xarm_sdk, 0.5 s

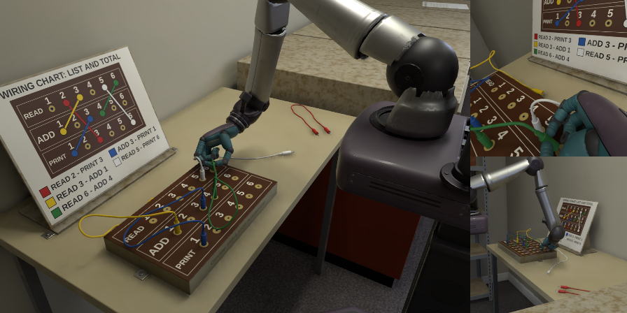R 492 47 59, -37 66 -66, 88 48 -1, 1, tips 18 35 106, 19 57 108, 7 44 66, -10 42 59, -21 40 54. Base. Camera 4 734 612, 44 -73 -52, -85 -52 0
arm.set_servo_cartesian([492.4, 46.6, 58.7, -179.3, -48.9, 118.3])
arm.set_gripper_position(7)
arm.move_thumb(18.2, 34.8, 106.3)
arm.move_index(19.0, 56.8, 108.5)
arm.move_middle(6.5, 44.2, 66.4)
arm.move_ring(-9.6, 41.5, 58.9)
arm.move_little(-21.2, 40.4, 53.9)
base.move(0.0, 0.0, 0.0)

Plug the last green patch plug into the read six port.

arm.set_servo_cartesian([495.4, 41.5, 59.9, -179.0, -51.4, 118.1])
arm.set_gripper_position(1)
arm.move_thumb(17.9, 38.4, 105.4)
arm.move_index(19.7, 52.0, 105.7)
arm.move_middle(6.5, 44.2, 66.3)
arm.move_ring(-9.7, 41.6, 58.6)
arm.move_little(-20.7, 40.7, 53.3)
base.move(0.0, -0.1, 0.0)
